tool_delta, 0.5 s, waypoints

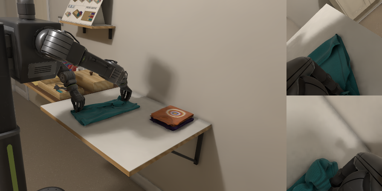R -92 580 1435, -10 99 -14, 55 17 82, 0, tips 13 35 106, 18 44 106, 4 42 106, -11 38 102, -24 40 92. L -345 589 1248, -1 100 1, -78 -2 63, 0, tips 12 -31 105, 18 -42 106, 3 -40 107, -10 -38 103, -23 -40 92. Base. Camera 1385, 2 35 94, 100 -7 0

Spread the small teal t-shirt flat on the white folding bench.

R498499487t506543471i497474486m501487492r500501500l500500500 L507498483501501502500t507458472i497525486m502514491r500500500l500500500 B500500500
